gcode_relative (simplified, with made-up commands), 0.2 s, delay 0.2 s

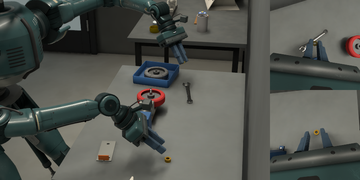R 651 -82 58, 62 35 -70, 48 -88 -1, 32. L 539 381 125, 56 -24 -79, -38 -92 0, 13. Base. Camera 1096 -1073 804, -41 79 -46, 89 45 -3

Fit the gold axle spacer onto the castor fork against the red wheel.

T1 G91 G1 X4.0 Y3.0 Z-3.4
T2 G91 G1 X0.0 Y0.0 Z0.0 A0.0 B0.0 C0.0 S0.4
